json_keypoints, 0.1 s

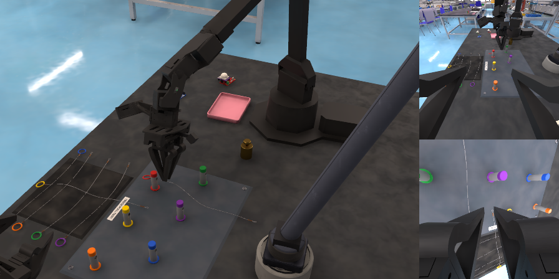R 266 -101 71, -1 40 -92, 5 91 40, 14. L 357 183 180, -9 -93 -34, -99 12 -6, 66. Camera -17 511 677, 23 -76 -61, -96 -30 0
{"right": {"points": [266.3, -149.2, 180.9, 264.8, -116.5, 64.2, 266.4, -85.4, 77.9]}, "left": {"points": [368.2, 295.0, 221.2, 314.8, 188.0, 177.1, 400.0, 177.8, 182.6]}}

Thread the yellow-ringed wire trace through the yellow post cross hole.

{"right": {"points": [304.4, -141.6, 176.5, 304.2, -111.4, 59.1, 305.4, -79.7, 72.2]}, "left": {"points": [368.1, 295.0, 221.4, 314.7, 188.0, 177.1, 400.0, 177.8, 182.6]}}
